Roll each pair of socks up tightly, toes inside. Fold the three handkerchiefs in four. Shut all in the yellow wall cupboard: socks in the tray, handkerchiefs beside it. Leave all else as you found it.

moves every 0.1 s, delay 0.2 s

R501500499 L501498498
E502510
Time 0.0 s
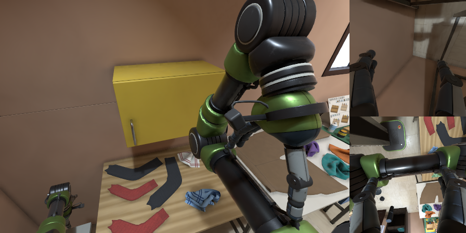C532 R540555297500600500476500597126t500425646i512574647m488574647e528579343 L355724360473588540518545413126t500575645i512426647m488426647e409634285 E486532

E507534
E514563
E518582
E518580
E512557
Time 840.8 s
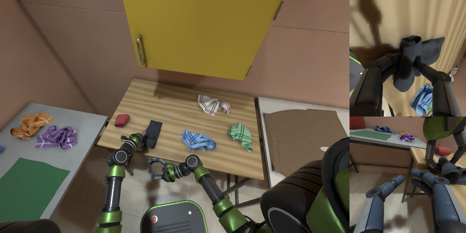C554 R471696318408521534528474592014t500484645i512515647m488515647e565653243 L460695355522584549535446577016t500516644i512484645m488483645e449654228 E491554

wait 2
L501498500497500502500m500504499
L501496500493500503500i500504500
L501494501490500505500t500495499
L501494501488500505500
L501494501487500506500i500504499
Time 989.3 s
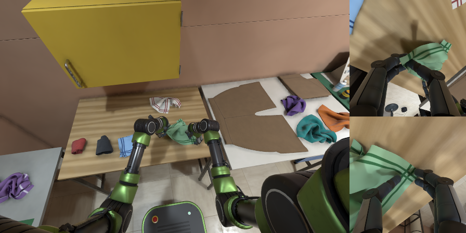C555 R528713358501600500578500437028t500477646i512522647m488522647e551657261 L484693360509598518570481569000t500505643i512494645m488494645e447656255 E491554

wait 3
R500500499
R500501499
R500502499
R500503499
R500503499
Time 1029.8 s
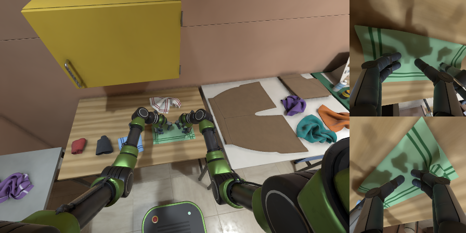C554 R511712377481598509587521456014t500485644i512515646m488516646e548655278 L484713376523597506594476525028t500523646i512478647m488478647e447647283 E491554

hold
L500500499
L501502499
L501504499
L501505499
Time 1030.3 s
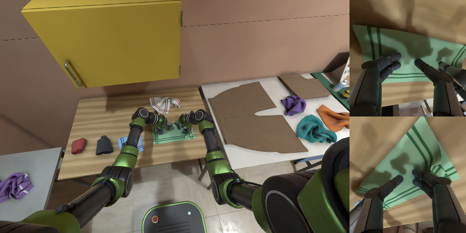C554 R511713377481598509587521456018t500482645i512517647m488517646e548655278 L484713376523597506594476525028t500523646i512478647m488478647e447647283 E491554

L501505499
L501506499
L501505499m500498501
L501504499i500498501
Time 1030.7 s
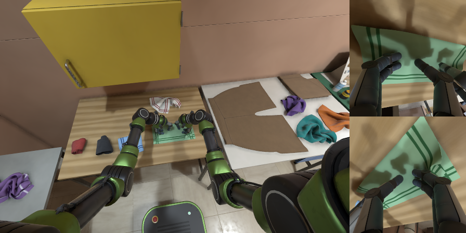C555 R511712375481598509587521456018t500482645i512517647m488517646e548654277 L484713375523597506594476525026t500523646i512479646m488480646e447646282 E491554

Li500497502
Lm500496502
Li500496502
Lm500495502
Li500495502
Lm500495502
R500500499 Li500495502
R500502499 L500504498i500494502m500494502
R500504499 L500503498
R500505500 Lm500494502
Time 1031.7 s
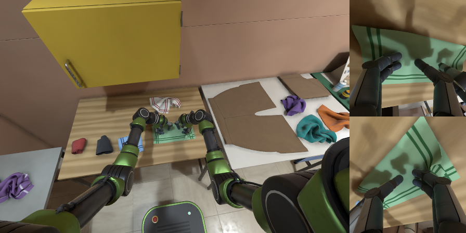C555 R511712376481598509587521456018t500482645i512517647m488517646e548654277 L484713375523597506594476525026t500523646i512480646m488480646e447645283 E491554

R500505500 Li500494502m500494502
R499504500 Li500494502m500494502
Lm500494502
R499502499 Li500494502
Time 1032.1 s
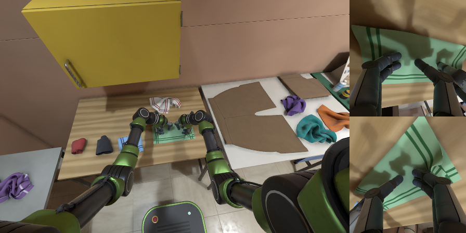C555 R511714375481598509587521456018t500482645i512517647m488517646e548654277 L484713375523597506594476525027t500523646i512479646m488479646e447645283 E491554

R500501499 Lm500494502
R503501498
R505501496
R508501495
R508502494i500502501m500502501 Li500494502
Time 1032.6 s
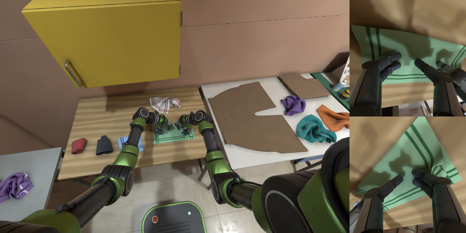C555 R511714376481598509587521456018t500482645i512516646m488516646e548654277 L484713375523597506594476525027t500523646i512478647m488478647e447645283 E491554

R509502493 Lm500493502
R509503493i500503501m500503501
R509503493
R509503493m500505501 Li500493501
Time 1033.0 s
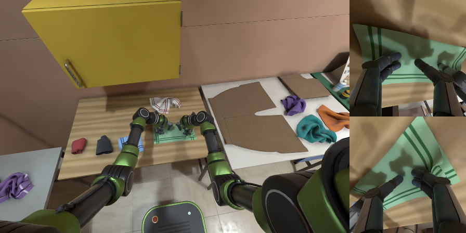C555 R513714374481598510587521456017t500482645i512515646m488515646e549655276 L484713375523597506594476525027t500523646i512478647m488478647e447645283 E491554

R509503493i500506502m500506502 Lm500493501
R510503493i500507502m500507502
R510503493
R510503493i500508503m500508503 L499504498i500493502
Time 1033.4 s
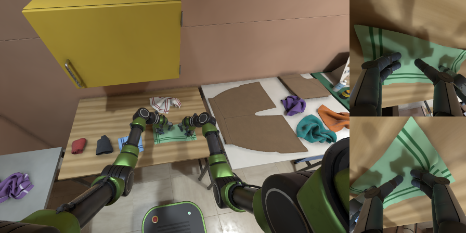C555 R516714372481598510587521456015t500482645i512514645m488514645e550655274 L484713375523597506594476525027t500523646i512478646m488479647e447645283 E491554

R510504493i500509503m500509503
R510504493i500510503 L499505498m500492502
R510504493m500510503
R511504493i500511503m500511503 L499504498
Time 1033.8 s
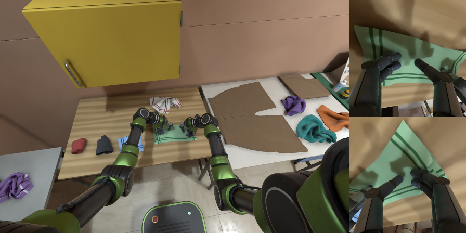C555 R519714371481598510587521456015t500482645i512514645m488514645e550656272 L484713375523597506594476525027t500523646i512478646m488479646e447645283 E491554

R511504492i500512504m500512504
R511504492m500512504
R510505492i500513504m500513504 L499505498
R511505492 Li500493503m500491503
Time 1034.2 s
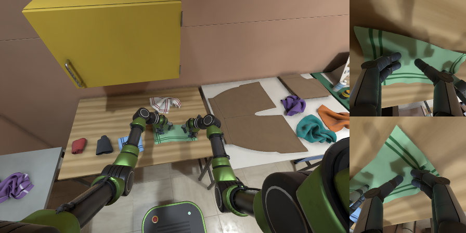C555 R522714370481598510587521456016t500482645i512514645m488514645e551656270 L485713375523597507594476525027t500523646i512478646m488479646e447645283 E491554

R511505492i500514504m500513504 L499504498
R511505492m500514504
R511505492i500515504m500515504
R511505492i500516504 Li500492502
